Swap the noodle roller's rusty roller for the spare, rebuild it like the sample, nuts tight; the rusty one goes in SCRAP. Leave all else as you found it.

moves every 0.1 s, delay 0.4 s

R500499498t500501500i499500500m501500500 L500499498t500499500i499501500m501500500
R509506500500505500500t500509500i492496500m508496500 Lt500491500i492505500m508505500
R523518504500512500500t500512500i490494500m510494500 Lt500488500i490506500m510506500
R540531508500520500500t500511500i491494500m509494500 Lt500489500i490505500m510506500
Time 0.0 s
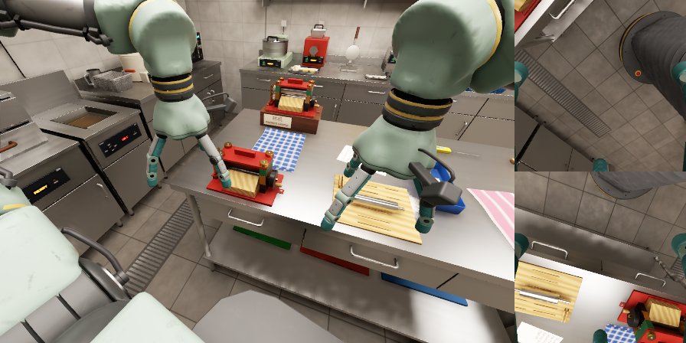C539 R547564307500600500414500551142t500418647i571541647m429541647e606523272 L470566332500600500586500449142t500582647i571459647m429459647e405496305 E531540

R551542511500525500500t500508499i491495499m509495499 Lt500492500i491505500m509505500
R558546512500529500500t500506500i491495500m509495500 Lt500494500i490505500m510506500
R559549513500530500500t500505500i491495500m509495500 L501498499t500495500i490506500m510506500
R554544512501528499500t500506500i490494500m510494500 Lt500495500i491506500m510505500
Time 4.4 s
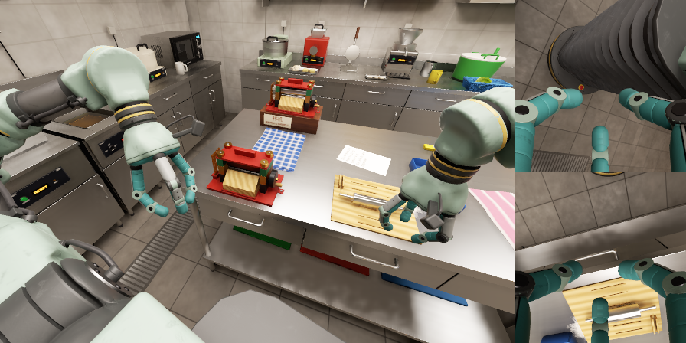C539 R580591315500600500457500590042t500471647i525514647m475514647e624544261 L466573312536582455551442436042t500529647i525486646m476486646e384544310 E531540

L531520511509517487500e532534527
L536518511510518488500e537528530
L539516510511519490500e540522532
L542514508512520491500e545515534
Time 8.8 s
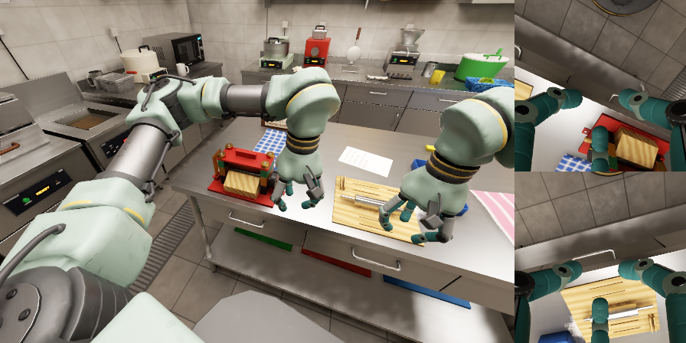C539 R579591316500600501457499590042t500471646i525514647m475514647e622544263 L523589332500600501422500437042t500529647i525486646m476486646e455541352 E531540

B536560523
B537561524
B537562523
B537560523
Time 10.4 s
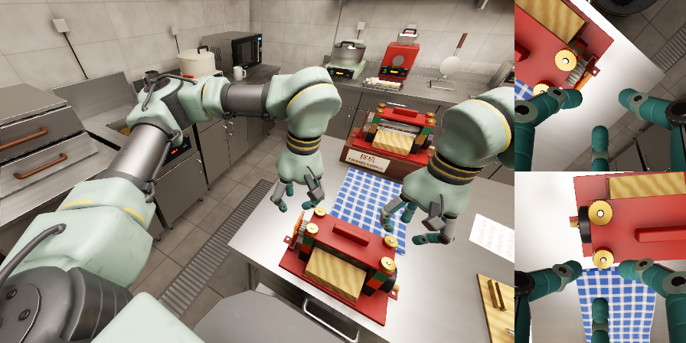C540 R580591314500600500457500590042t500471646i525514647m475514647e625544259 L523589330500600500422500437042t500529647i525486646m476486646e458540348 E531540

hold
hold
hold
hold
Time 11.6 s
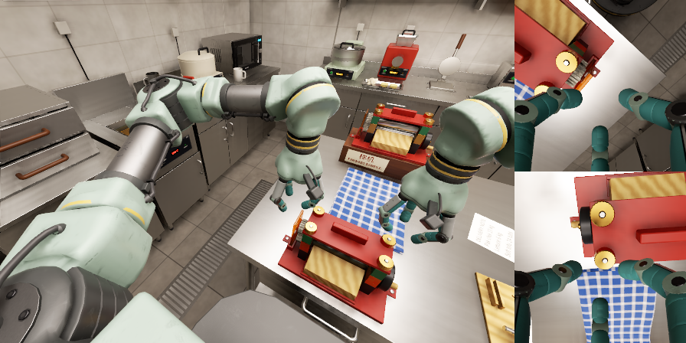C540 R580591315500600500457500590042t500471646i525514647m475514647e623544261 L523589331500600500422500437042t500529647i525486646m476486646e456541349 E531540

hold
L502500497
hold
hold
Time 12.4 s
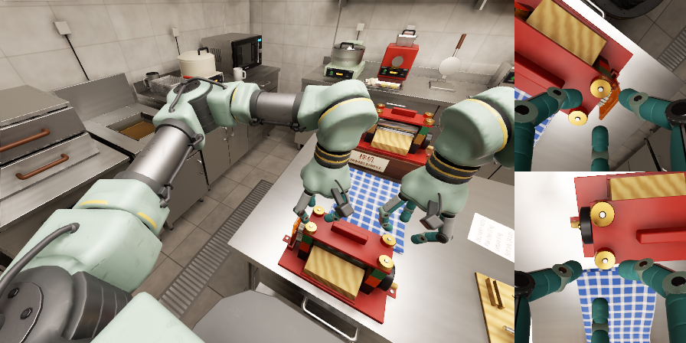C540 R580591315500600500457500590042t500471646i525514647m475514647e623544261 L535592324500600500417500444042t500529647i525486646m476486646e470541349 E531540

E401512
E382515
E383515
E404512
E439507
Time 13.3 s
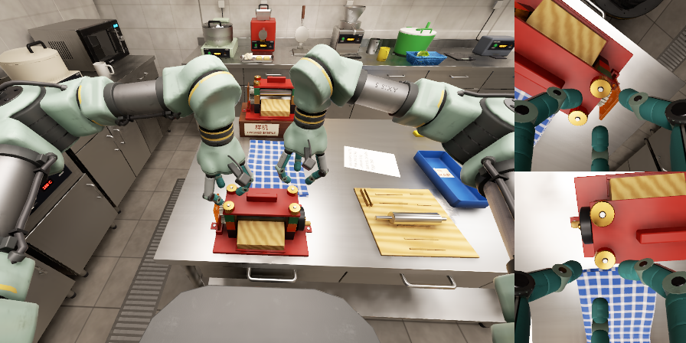C544 R522590343500600500415500553042t500471646i525514647m475514647e588543320 L480590327500600500460500408042t500529647i525486646m476486646e411540314 E499544

hold
hold
R497514499500488500500t500501500i499499500m502499500 L500514498500505500500t500498500i499501500m501501500
R494529499500477500500t500506498i493496497m508496497 L500529498500508500500t500494498i494504498m506504498
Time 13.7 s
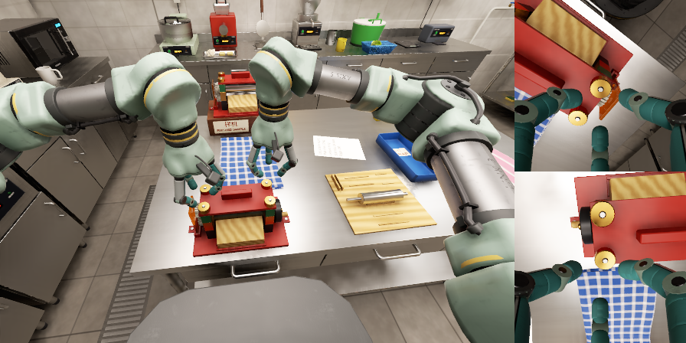C544 R510590344500600500410500544042t500471646i525514647m475514647e577542329 L469590324500600500470500405042t500529647i525486646m476486646e403540303 E493545

R494540499500476500500t500501500i499500500m501499500 L500538498500508500500t500499500i499500500m500501500e498527502
R496536499 L500534499500505500500m499500500e499527502
R499524499 L500522499e499518501
Le501510501
L500502498
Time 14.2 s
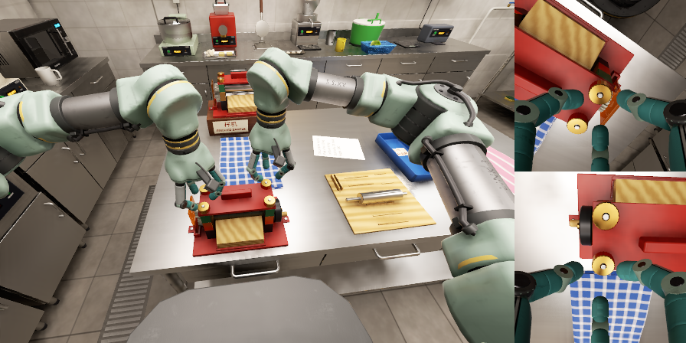C544 R508597345500600500404500527033t500475646i521512645m479512645e577546330 L469597324500600500464500407034t500525646i522488646m479488646e402544304 E493545

R501499498500500500500
hold
hold
hold
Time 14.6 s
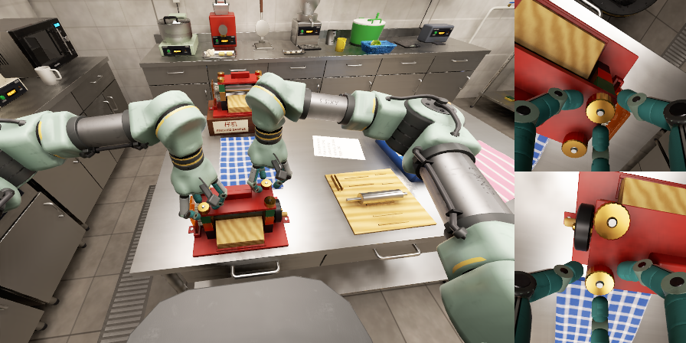C544 R508603344500600500403500522039t500473646i524514646m476513647e577550329 L469603324500600500462500407039t500528647i523486646m476487646e402548304 E493545

hold
R499499499 L500499499
hold
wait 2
R500499499500499500500t500504500i497498500m504498500 L500499499500499500500t500495500i497502501m503501501
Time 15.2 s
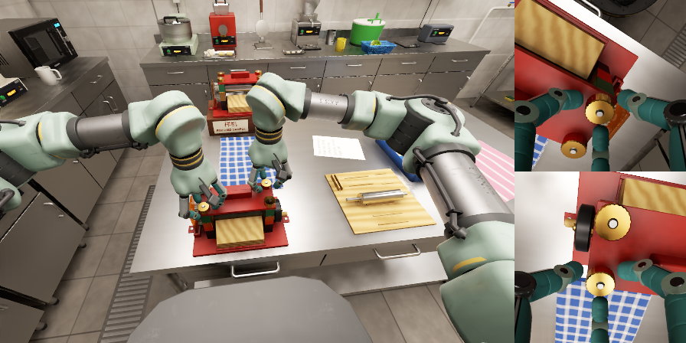C544 R508603344500600500402500522039t500473646i524514646m476513647e577550330 L469603324500600500462500407039t500528647i523486646m476487646e402549304 E493545

R500499499500498500500i496498500m505498500 L500499499500498500500m508504501
Rt500505500i496498500m505498500 Lt500494500i496503500m504502500
R501498499500497500500t500505500i496498500m505497500 L500498499501498500500t500494500i495503500m505503500
Rt500505500i496497500m504497500 L500498499501497500500t500499499i498502499m502501499
R501498499500497500500t500499500i496497500m503498500 Lt500495498i492505497m508505497
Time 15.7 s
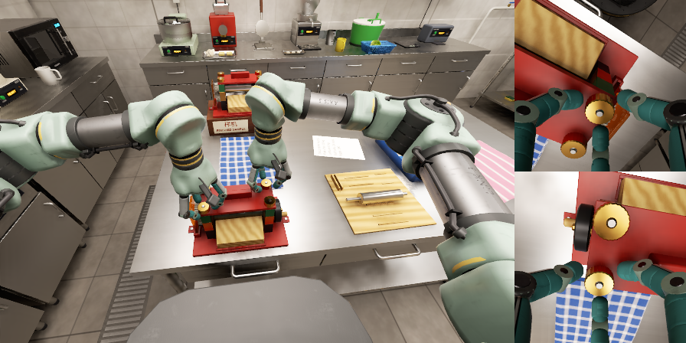C544 R508603344500600500402500522038t500473646i523514646m477513647e576550330 L469603324500600500462500407038t500527647i523486647m476487646e402549304 E493545

Rt500505498i494496497m507496496 L500499499500497500500t500491495i487508493m513507493
R500499499501494500500t500511495i487492493m515491492 L500499499500494500500t500489495i484509492m514508493
R500499499501477500500t500512495i487492492 L500498499500476500500
R500498499500456500500 L501498499500455500500
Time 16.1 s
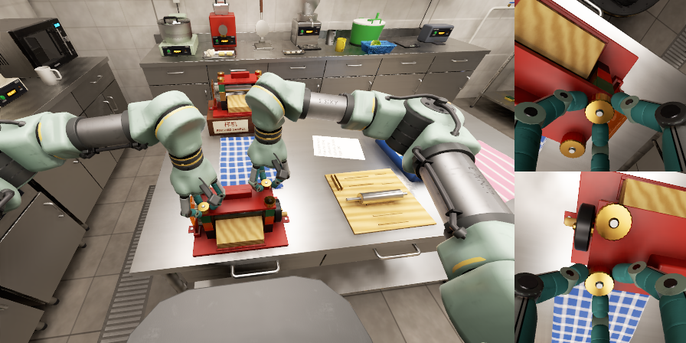C544 R508603344500600500402500519027t500479647i519511647m482511647e577550330 L469603324500600500465500406028t500521647i520489647m482490647e402549304 E493545

R501498499500440500500m513492493 L501498499500438500500i485507493m512509494e503517502
R501498499500434500500i488492494 L501498499500431500500m511509494
R501498499500432500500 L501498499500430500500
R501498499500432500500t500511495i487491493m514491492 L501498499500430500500e503520501
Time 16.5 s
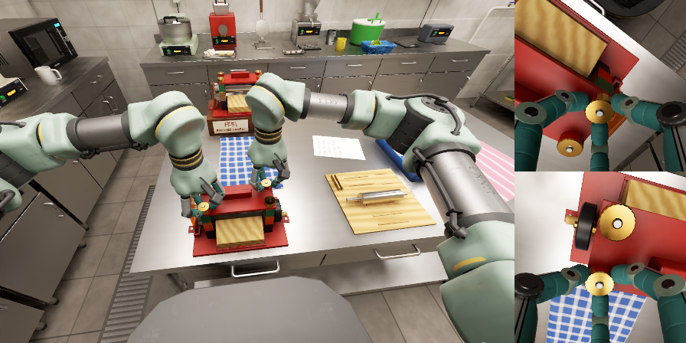C544 R508604344500600500401500511024t500480646i517511646m484510646e577550330 L469603324500600500473500404024t500520646i519490646m485490646e402550304 E493545

R501498499500432500500t500510496i488492494m513492493 L501498499500429500500
R501498499500432500500 L501498499500429500500t500489495i486508492m513508493
R501498499500432500500t500512495i486490492m515490491 L501498499500429501500i487508493m512508493
R501498499500432500500m516490491 L501498499500430501500t500488495i485509492m514509492e503507501
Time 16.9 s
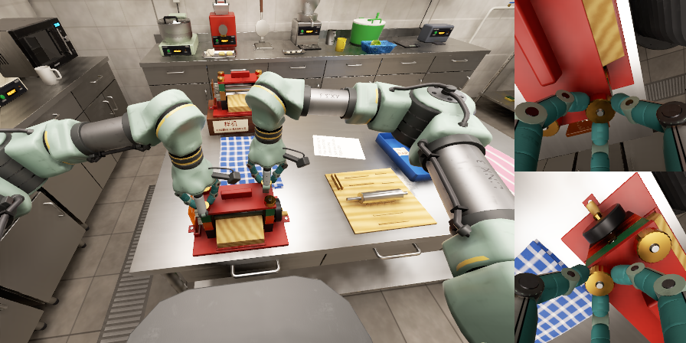C544 R508603344500600500417500444024t500480646i517511646m484510646e577544329 L469603324500600500544500410024t500520646i518490646m484491646e403554304 E493545

R501498500500432500500t500513494i484489491m517489490 L500498500500429501500i486508493m513509493e500502500
R501498500500432500500t500514493i484488490m518489489 L500498500501429500500t500487494i484509491m515510491e500496500
R500498500500432500500i483488489m519488488 L500498500501429500500t500485493i483511490m517511490e500497500
R500498500500432500500 L500498500501429500500i482511489m518511489e500499500
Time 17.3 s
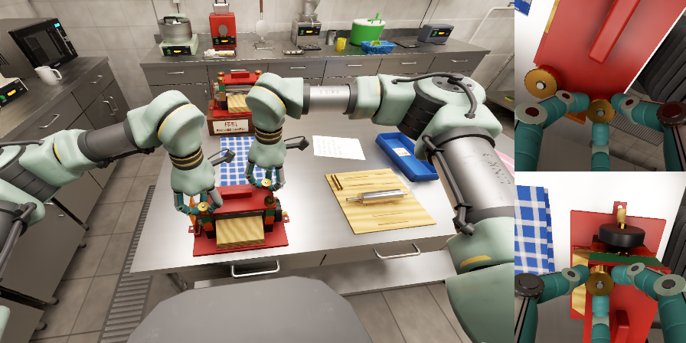C544 R508603344500600500481500402024t500480646i517511646m484510646e577540329 L469603324500600500596500471024t500520646i518490646m484491646e404561305 E493545

R500497500500432500500i483488490m518488489 L500498500500430500500e500500500
R500497500500432500500 L500498500500429500500i482512489e500500500
R500497500500432500500 L499498500500429500500e500499500
R500497499500432500500 L499498500500429500500e500498500
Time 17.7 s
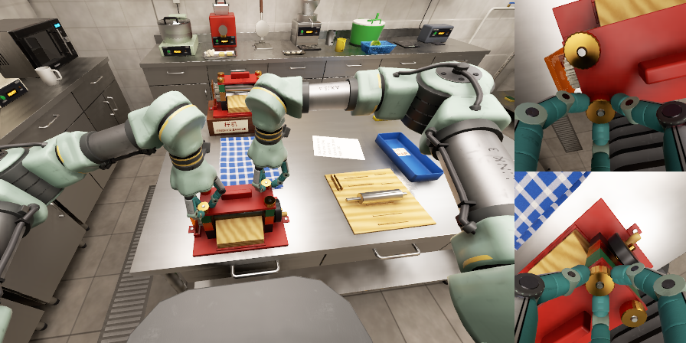C544 R508604345500600500555500417023t500480646i517511646m484510646e576536329 L469603324500600500587500549024t500520646i517490646m484491646e404562305 E493545

R500497499500431500500 L499498500500429501500e499499500
R500497499500431500500 L499498500500429501500e502499501
R500498499500432500500 L499498500500429501500e502499501
R500497499500432500500t500510495i490491494m513492493 L499498499500430500500e500499500
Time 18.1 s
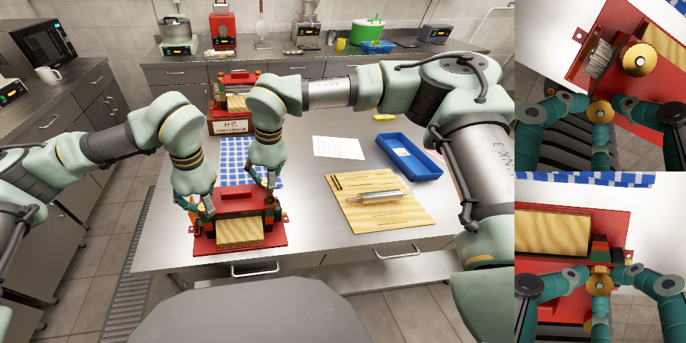C544 R508604345500600500599500489023t500480646i516510646m484509646e575531328 L469603324500600500515500599023t500520646i517490646m484491646e404562305 E493545

R500497499500432500500 L498498499500430500500e501501500
R500497498500432500500 L498498499500429500500m517513489e501501500
R500497498500432500500 L499497499500429501500e499500500
R500498498500432500500 L499498499500429501500e499498500
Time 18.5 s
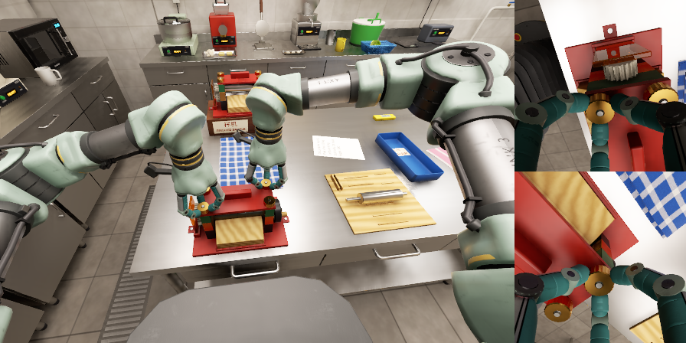C544 R508603345500600500584500555023t500480646i516510646m484509646e575529327 L469603324500600500447500585023t500520646i518490646m484490646e404562305 E493545

R500497498500432500500t500512495i488491493 L499498498500429500500
R501497498500435500500t500511496i489492494m512492493 L499498498500433500500
R501498498500453500500t500512495i488491493 L499498498500452500500
Rt500513494i486490492m515490491 L499498498500474500500t500488495i485511492m514512492
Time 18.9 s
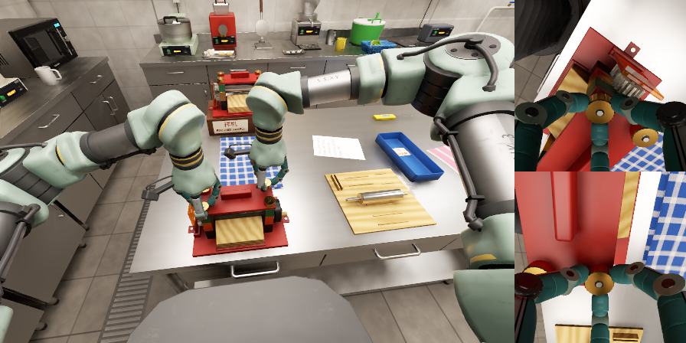C544 R508603344500600500512500599024t500479646i518510646m484509646e574526326 L469603324500600500401500510023t500520646i518490646m484491646e404562304 E493545

Rt500515494i484489491m516488490 Lt500486494i483512490m515513490
Rt500515493i483488490m517488489 Lt500485493i481512489m516513489
hold
hold
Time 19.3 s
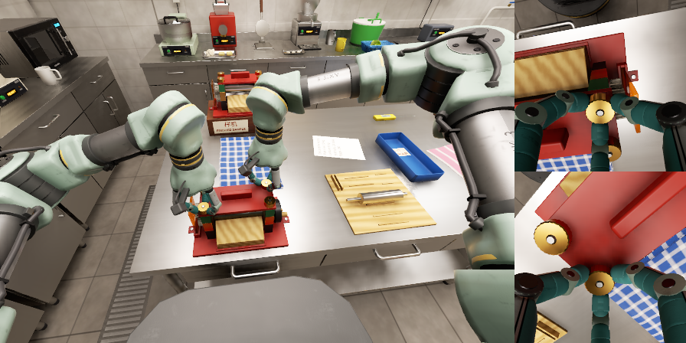C544 R508603344500600500451500587024t500479646i518510646m484510646e574525326 L469603324500600500415500448023t500520646i518490646m484491646e405564304 E493545

R501497498500507500500t500508497i491494495m509493495 L500498498500507501500t500492497i490507495m508507496
R501497498500517500500t500500501i499500500m500500501 L500498498500517501500t500501500i500501500m500500501
R501496498500537500500t500498500i501501500m499501500 L500497498500537500500t500502500i501499500m499499500
R501495498500556500500t500497500i502501500m497501500 L499496498500557500500t500503500i502499500m498498500
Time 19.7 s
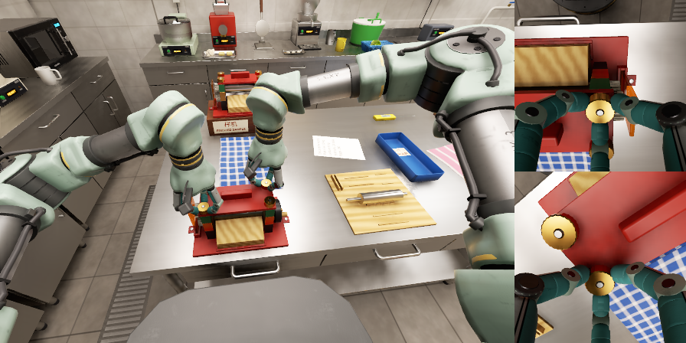C544 R508603344500600500444500583023t500480646i518510646m485510646e574525326 L469603324500600500419500441023t500520646i518490646m484491646e405565304 E493545

R500494498500570500500i502501499 L499494498500571500500i502500500
R500494499500576500500 L500493499500576500500
R500494499500578500500 L500494499500577500500m500500499
R500495499500578500500i500501501m498501500 L501495499500577500500
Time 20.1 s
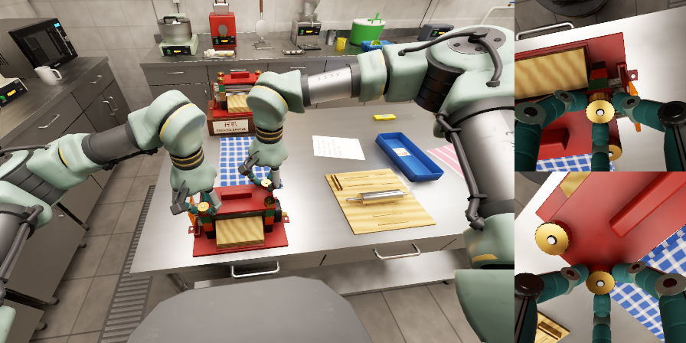C544 R508603344500600500466500594027t500478647i519511646m483512647e574525326 L469603324500600500408500462028t500522646i520488647m482490647e405563305 E493545

R500497499500578500500t500499500i500501501m497501500 L500497499500578500500i501499500m499499500
R500498499500578500500 L500497498500578500500t500501500m498499500
R501499499500578500500m498500500 L500498498500578500500m497499501
R500499499500578500500i501500500 L500498499500578500500
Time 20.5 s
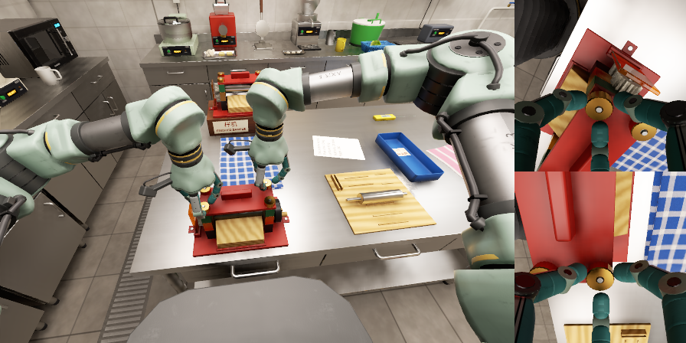C544 R509601344500600500549500587030t500476646i521512646m481512646e575526326 L469601324500600500411500545030t500524646i521489647m481489646e403555304 E493545

R500499499500578500500 L500499499500578500500
R500499498500578500500 L500499499500577500500
R501499498500578500500 L500499499500577500500
R501498498500578499500 L501498499500577500500
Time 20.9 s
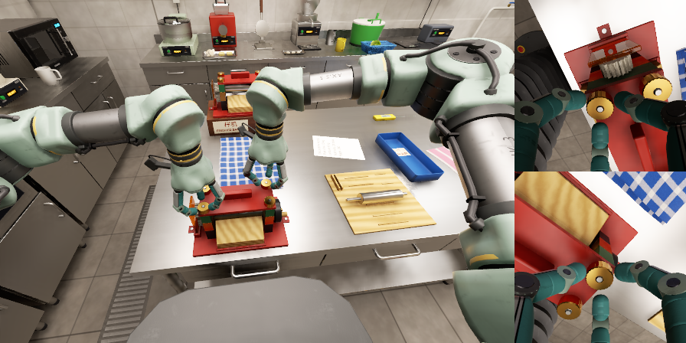C544 R508601345500600500599500517033t500476646i521512646m479513646e575528327 L469601324500600500479500598033t500524646i522488647m479488646e402547304 E493545

R500498499500578499500 L501498499500578500500
R500499499500577500500 L501499499500578500500
R500500499501577500500 L500500499500578500500e502490499
R500502499501578500500 L500502498500578500500
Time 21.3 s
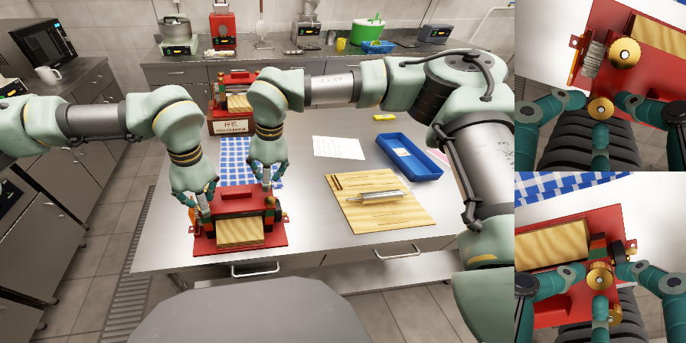C544 R508601344499600500575500434034t500476646i522512646m478512646e576532327 L469601324500600500563500578033t500524646i522488647m479488647e402540303 E493545

R500504498500578500500 L500503498500578500500
R500504499500578500500e498524504 L500504498500578500500
R500504499500578500500e500523503 L500503499500578500500
R500503499500578500500e498522503 L500503499499577500500
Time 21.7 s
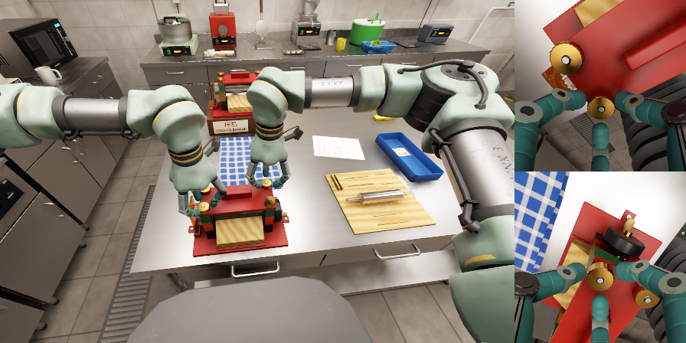C544 R509601345500600500485500401034t500476646i522512646m478512646e577536328 L469601324500600500599500489033t500524646i522488647m479488647e403534302 E493545

R500501499500578500500 L500501499500577500500
R500500498500573500500 L500500499500573500500
R500499498500553500500 L500499499500553500500
L500499499500529500500
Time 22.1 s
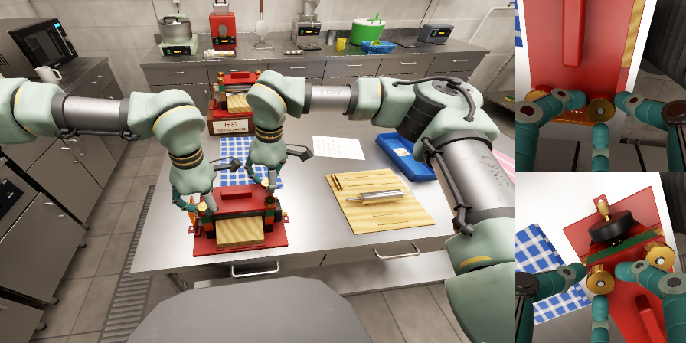C544 R508603345500600500420500440034t500476646i522512646m478512646e577542329 L469603324500600500563500422033t500524646i522488647m479488647e404531302 E493545

R500498499500510500500
hold
hold
L500499499500500500500
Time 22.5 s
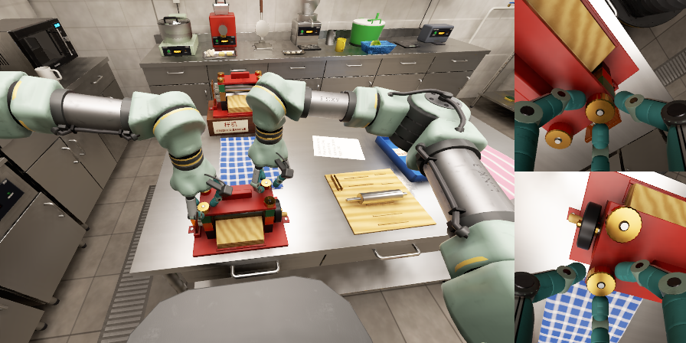C544 R508603344500600500401500512034t500476646i522512646m478512646e577548329 L469603324500600500492500400033t500524646i522488647m479488647e405528301 E493545

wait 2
R500499499500499500500t500505500i496498500m504498500 L501498498500499500500t500496500i495502500m505502500
R500499499500498500500
Ri496498500m504498500 L501498498500498500500t500496500i495503500m505503500
R500499499501497500500t500501500i499500500m501500500 L500499499500498500500t500501500i499501499m501501499
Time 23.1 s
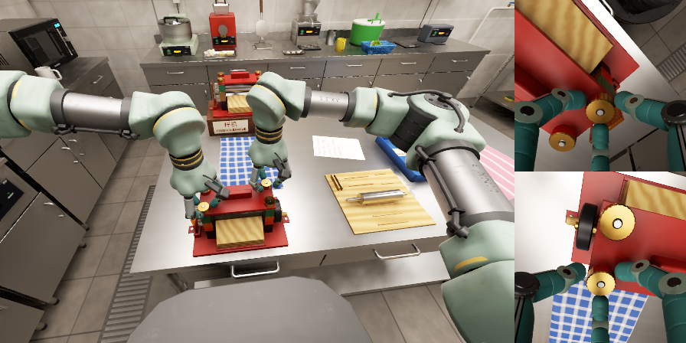C544 R508603344500600500401500517034t500476646i522512646m478512646e577548330 L469603324500600500488500401033t500524646i522488647m479488647e405528301 E493545

Rt500504498i494497497m505497497 L500499499500497500500t500496498i493504496m507504496
R500499499500493500500t500507496i490494495m509495495 L500499499500494500500t500491496i487508493m513508493
R501499499500475500500t500509496i488493494m511494494 L500499499500476500500t500487494i483510491m516510491
R501498499500453500500i489493495m510494496 L500498499500455500500t500488495i484509492
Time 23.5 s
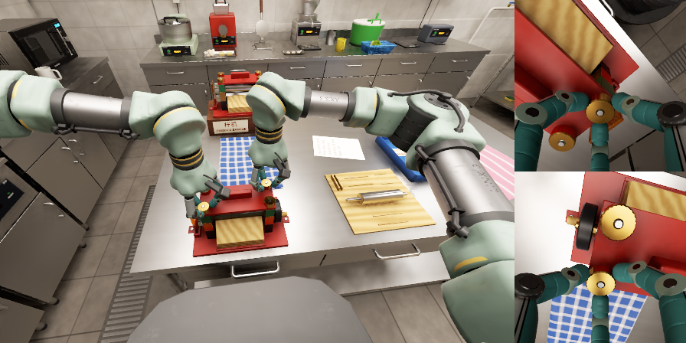C544 R508603345500600500401500515027t500479647i520511647m481511647e577548330 L469603324500600500489500401027t500521647i518489647m482489647e405528301 E493545

R501498499500437500500m509495496 L500498498500438500500
R500498499500430500500t500507497i490493495 L500498498500431500500
R500498499500428500500 L501498499500430500500
R500498499500427500500t500508497i490492495m511494495 L501498499500430500500
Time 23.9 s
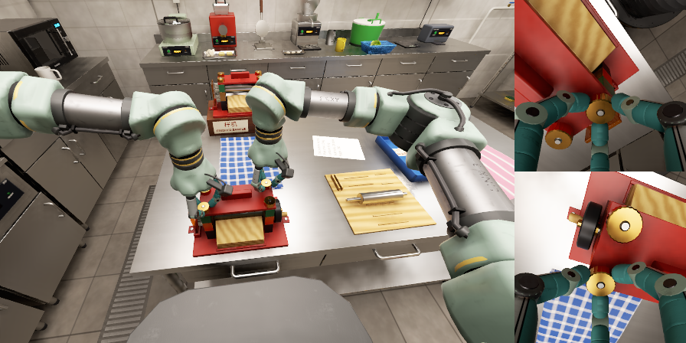C544 R508603344500600500400500500025t500480646i518511646m483510645e577548329 L469603324500600500503500400024t500520646i517491646m484490646e405528301 E493545

R500498499500427500500t500507497i490493495m510495495 L501498499500430501500
R501498499500428500500t500508497i490492495m511494495 L501498499501429501500
R501498499500428500500t500510496i488492494m512494494 L501498499501429501500
R501498499500428500500t500508497i490493495m511495495 L501498499501429500500
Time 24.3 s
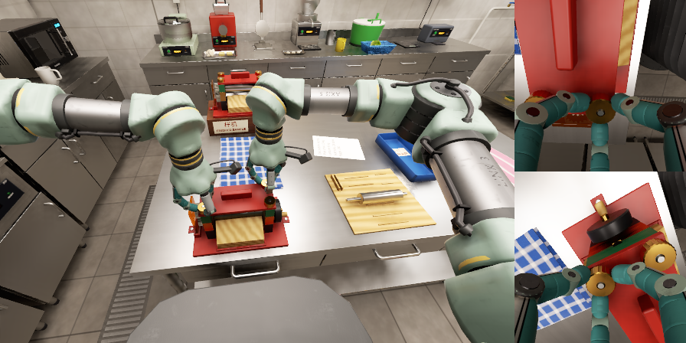C544 R508603344500600500430500429025t500481646i518511646m482510646e577542329 L469603324500600499572499431024t500520646i517490646m484490646e404531302 E493545

R501498498500427500500t500507497i491493495m510495495 L501498500500429500500
R501498498500427500500t500509496i489492494m512494494 L501498500500429500500e497520502
R501498499500427500500t500508496i490493495m511495495 L501498500500429500500
R501498499500427500500 L500498500501430500500
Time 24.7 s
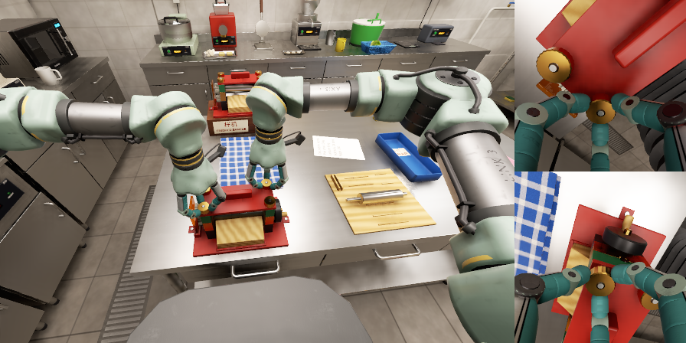C544 R508603345500600500505500400024t500481646i518510646m482510646e577538329 L469603324500600500600500504024t500520646i517490646m483490646e403535303 E493545

R501498499500427500500t500510495i489493494m513495494 L500498500501430500500
R501498499500427500500t500511495i487493494m515494493 L500498500500430500500
R501498499500428500500t500512495i487492493 L500498500500429500500
R501498499500428500500 L500498500500429500500
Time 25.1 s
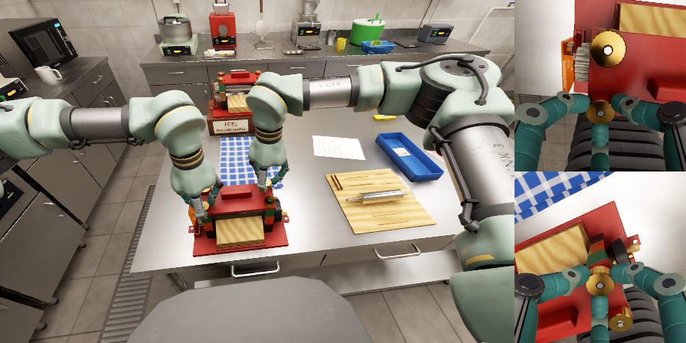C544 R508603345500600500577500437024t500480646i518509646m482509646e576533328 L469603324500600500566500575024t500520646i516490646m483490646e402541303 E493545

R501498499500428500500 L500498500500429501500
R501498499500427500500 L500498500500429501500
R501498499500427500500 L500498499500429500500
R501498499500427499500 L500498499500429500500
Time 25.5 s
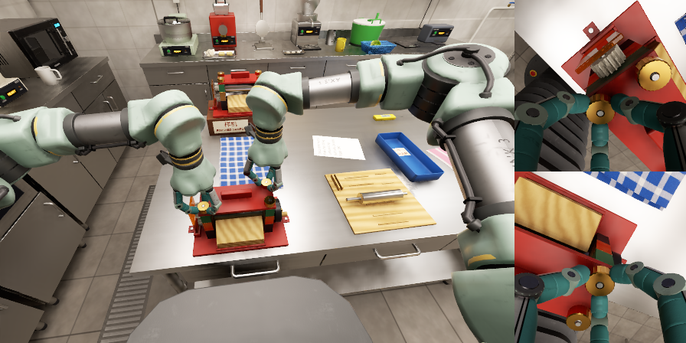C544 R508603345500600500599500515024t500480646i518509646m482509646e575530327 L469603324501600500492500600024t500520646i516490646m483490646e402546304 E493545

R501498499500427499500 L500498499500430500500
R501498499500427500500 L500498499500430500500e506521502
R501498499500428500500 L500498499500430500500
R501498499500432500500i486494493m514493493 L500498499500433500500
